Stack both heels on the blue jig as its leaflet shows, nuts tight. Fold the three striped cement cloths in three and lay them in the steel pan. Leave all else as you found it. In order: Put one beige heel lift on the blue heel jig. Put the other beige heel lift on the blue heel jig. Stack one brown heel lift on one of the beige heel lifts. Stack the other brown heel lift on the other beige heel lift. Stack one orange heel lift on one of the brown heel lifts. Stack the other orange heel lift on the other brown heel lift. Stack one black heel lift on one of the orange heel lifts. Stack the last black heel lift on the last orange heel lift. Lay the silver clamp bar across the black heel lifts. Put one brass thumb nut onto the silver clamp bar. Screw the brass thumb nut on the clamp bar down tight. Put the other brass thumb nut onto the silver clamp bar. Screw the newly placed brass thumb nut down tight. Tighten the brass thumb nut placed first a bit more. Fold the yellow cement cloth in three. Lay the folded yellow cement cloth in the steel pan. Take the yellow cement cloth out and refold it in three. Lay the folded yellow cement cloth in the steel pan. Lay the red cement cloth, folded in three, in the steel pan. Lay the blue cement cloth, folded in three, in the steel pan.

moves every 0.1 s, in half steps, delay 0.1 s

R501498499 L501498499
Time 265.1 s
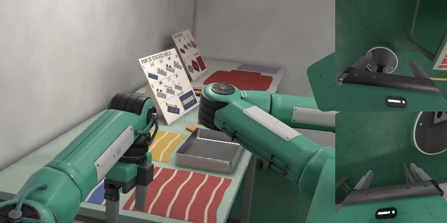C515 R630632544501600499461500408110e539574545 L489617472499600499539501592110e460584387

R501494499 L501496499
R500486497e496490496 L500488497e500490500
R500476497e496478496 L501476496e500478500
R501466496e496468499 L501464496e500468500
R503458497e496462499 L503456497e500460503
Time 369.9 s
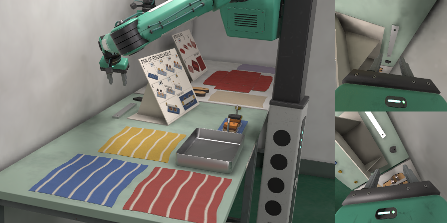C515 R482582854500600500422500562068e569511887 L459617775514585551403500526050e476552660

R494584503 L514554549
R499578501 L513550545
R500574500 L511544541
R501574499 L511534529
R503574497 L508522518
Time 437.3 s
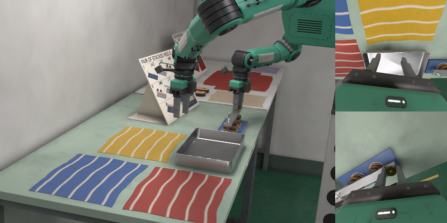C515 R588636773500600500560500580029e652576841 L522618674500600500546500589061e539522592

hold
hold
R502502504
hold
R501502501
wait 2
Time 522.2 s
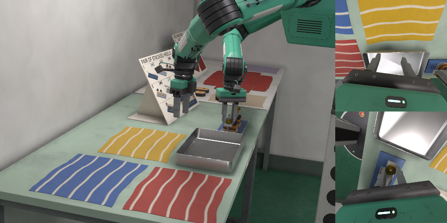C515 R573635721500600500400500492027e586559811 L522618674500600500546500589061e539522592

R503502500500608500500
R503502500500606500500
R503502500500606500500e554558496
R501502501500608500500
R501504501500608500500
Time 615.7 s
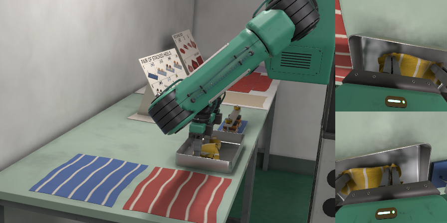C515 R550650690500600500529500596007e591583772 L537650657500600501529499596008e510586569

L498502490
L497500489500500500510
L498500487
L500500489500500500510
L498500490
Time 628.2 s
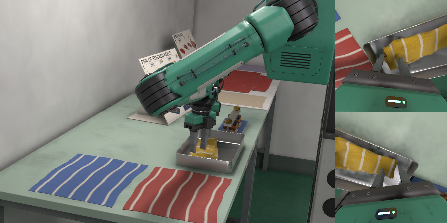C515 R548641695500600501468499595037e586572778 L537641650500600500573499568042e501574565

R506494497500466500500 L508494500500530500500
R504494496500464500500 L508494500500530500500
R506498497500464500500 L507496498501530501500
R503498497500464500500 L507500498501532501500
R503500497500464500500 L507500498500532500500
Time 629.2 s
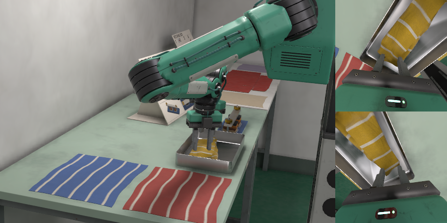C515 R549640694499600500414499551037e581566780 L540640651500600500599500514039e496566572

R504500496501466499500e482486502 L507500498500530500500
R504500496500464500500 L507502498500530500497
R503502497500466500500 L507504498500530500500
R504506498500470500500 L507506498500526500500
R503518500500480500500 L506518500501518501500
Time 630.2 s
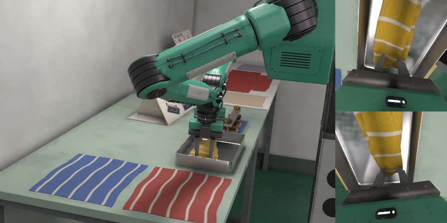C515 R550649694500600500401500517037e578566779 L542648651500600501599500483036e495566576

R501508499 L501508499
R501506499 L500506497
hold
hold
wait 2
R501500499500500500497 L500500497500500500496
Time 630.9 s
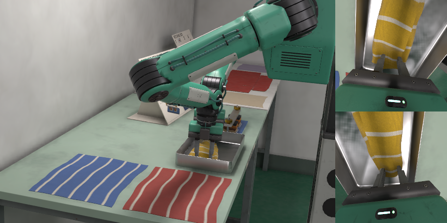C515 R550650694500600500401500517034e578567779 L542650651500600501599500483036e496567575

R499500499500500500490 L499500499500500500490
L497502500
R497500500500500500496 L497502500500500500495
R497500500 L496500499
R496500499500500500494 L499500499500500500495
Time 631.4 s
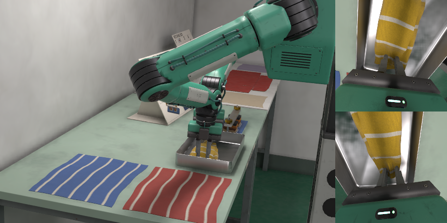C515 R550650694500600500401500517021e578567779 L541650651500600500599500483021e496567575

R496500499 L497500500
R496500499501500501495 L497502500500500500495
R497500500 L496500499
R497502500500500500496 L497500497500500500497
R496500502 L497502500
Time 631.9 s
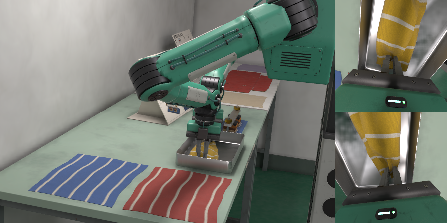C515 R549650694500600500401500517008e578567778 L540650651500600500599500483006e496566575

R494502500 L497502500500500500495
L496500499
R497500500
R497500500
hold
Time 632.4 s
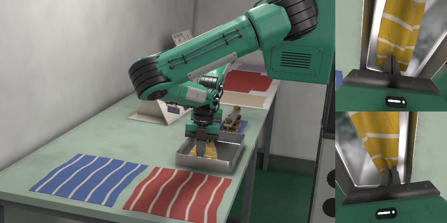C515 R548650694500600500401500517008e577566778 L539650651500600500599500483003e495566575

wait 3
R497492500 L499490499
R496480502 L496480499
R496470502500502500495 L493470499
R496464499 L493466499
R494462500 L494464497
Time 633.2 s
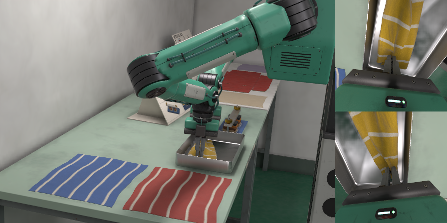C515 R547646695500600500401500517005e577565779 L538646651500600500599500483003e494564574

R493464502 L494464497
R496468502 L494468497
R497474500e490484505 L497472497
R499484499 L499484499
hold
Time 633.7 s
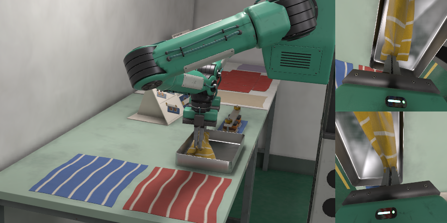C515 R545638696500600500402500517004e576560781 L536637651500600500599500483003e492558573

hold
hold
hold
R504510498
R510522498
R514530497
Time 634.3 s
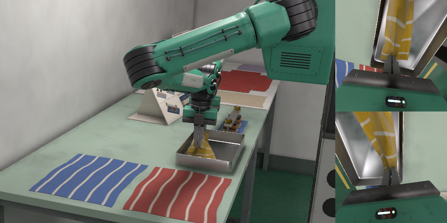C515 R546640696501600500402500517004e576561781 L536637651500600500599500483003e492558573

R515532495
R514534497
R514532497501500501510
R514518497501500501509
R514506497500500500511
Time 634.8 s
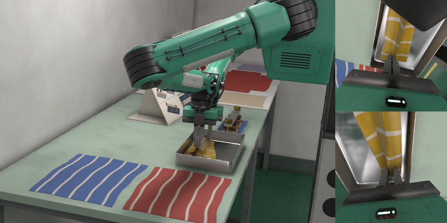C515 R549648695500600501402500517014e578565779 L536637651500600500599500483003e492558573

R511500497
R511498497500500500515
R511498497
R511496497
R507482496
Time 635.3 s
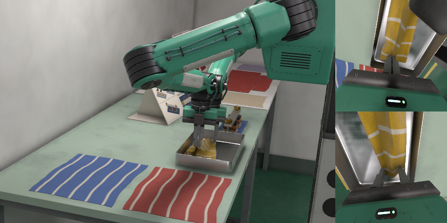C515 R552648694500600500402500517038e579566779 L536637651500600500599500483003e492558573

R504468496
R503462494
R500466494500500500503
R500478494500500500503
L501498499
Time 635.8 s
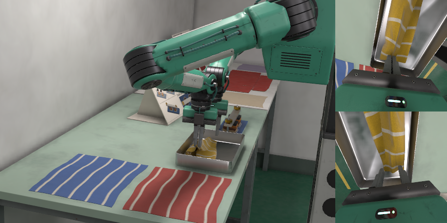C515 R552640694500600500402500517041e578564780 L536637651500600500599500483003e492558573

R501498499
hold
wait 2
R501498499500506500500
R501498496500514500500
R501498496500524500500
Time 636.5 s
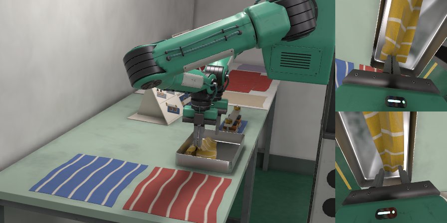C515 R552640694500600500402500521041e578563780 L536637651500600500599500483003e492558573

R501498496500532500500
R501498496501534501500
R501498496501534501500e503508497
R501498496500534500500
R501498496500536500500
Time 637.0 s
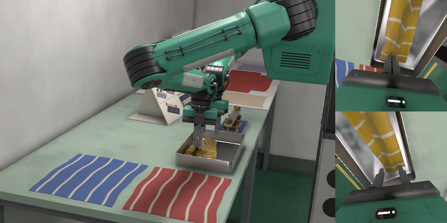C515 R552639693500600500412500548041e580566780 L536637651500600500599500483003e492558573

R501498496500536500500
R500498494500534500500
R501500496500534500500
R501498496501536501500
R501498496501536501500
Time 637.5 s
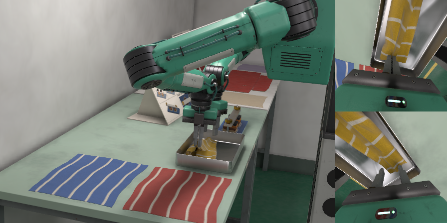C515 R552639692500600500433500574041e582569779 L536637651500600500599500483003e492558573

R501498496499534501500
R501500499500534500500
R501502499500534500500
R501504499501534501500
R501504499501534501500
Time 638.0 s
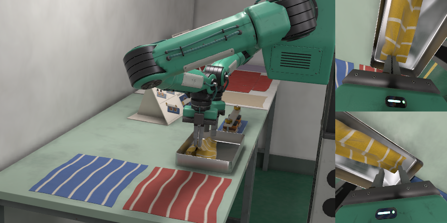C515 R552640692500600500463500593041e586574777 L536637651500600500599500483003e492558573

R501502499500536500500
R501502499500536500500e507506498
R501502499500534500500
R501502499500534500500
R501502499501534501500
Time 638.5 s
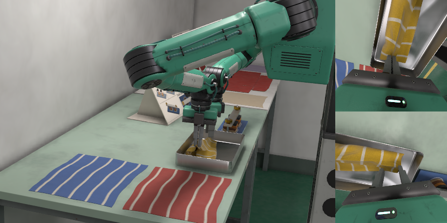C515 R551641692501600500492500600041e588576777 L536637651500600500599500483003e492558573

R501502499501534501500
R503504497500532500500
R501508499500530500500
R501518499500520500500
R501526499500510500500
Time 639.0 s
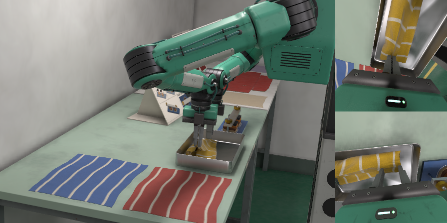C515 R552643692501600500522500598041e592580775 L536637651500600500599500483003e492558573

R501526499
R501522499
R501516499
R501510499
R501508499
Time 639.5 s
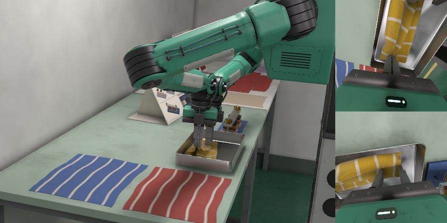C515 R551649691501600500523500597041e593581774 L536637651500600500599500483003e492558573

hold
R503502500501500501497
R503500500501500501490
R501500499
R501500499500500500509
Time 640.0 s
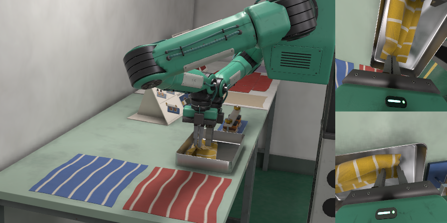C515 R552650692500600501523499597031e593582774 L536637651500600500599500483003e492558573

hold
hold
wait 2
R501490499
R501480499
R500476494
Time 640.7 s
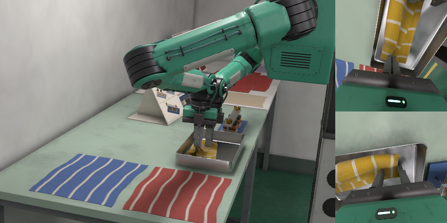C515 R552649692500600500523500597040e593582774 L536637651500600500599500483003e492558573

R498478490
R498488484
R497500480
R498510487
R500518494
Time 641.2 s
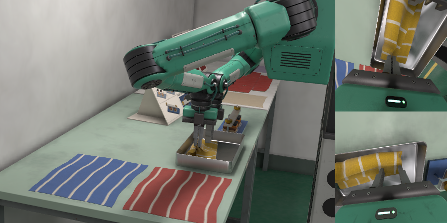C515 R551646689500600500523500597040e591582773 L536637651500600500599500483003e492558573

R501518499
R501512499
R501508499
R501508499
hold
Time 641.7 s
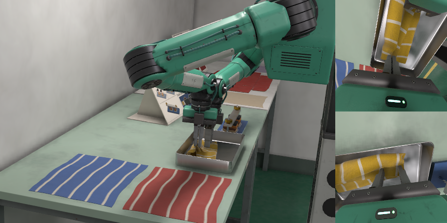C515 R551650688500600500523500597040e592584771 L536637651500600500599500483003e492558573

hold
hold
R503502500500500500495
hold
R501500499500500500497
